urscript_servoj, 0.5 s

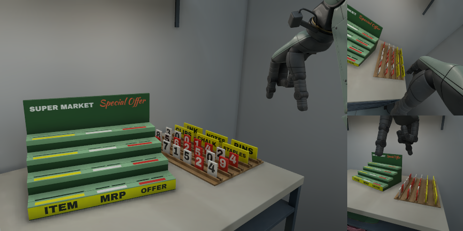R joints 7 22 129 5 -114 -4, 587 -30 282, 0 0 -100, 100 0 0, 81, tips 20 -13 147, 20 121 150, 8 53 89, -13 49 80. Torso joints 743. Base. Camera -6 382 416, 94 -22 -27, -22 -98 3
servoj([0.1300, 0.3768, 2.2505, 0.0874, -1.9838, -0.0662])
rq_move(77)
set_thumb([0.020, -0.013, 0.147])
set_index([0.020, 0.121, 0.150])
set_middle([0.008, 0.053, 0.089])
set_ring([-0.013, 0.049, 0.080])
set_torso([0.743])
set_base([0.000, 0.000, 0.0000])

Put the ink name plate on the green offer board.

servoj([0.1232, 0.3755, 2.2516, 0.0811, -1.9833, -0.0643])
rq_move(76)
set_thumb([0.019, -0.013, 0.148])
set_index([0.020, 0.125, 0.148])
set_middle([0.008, 0.052, 0.090])
set_ring([-0.013, 0.048, 0.080])
set_base([0.004, 0.000, -0.0702])
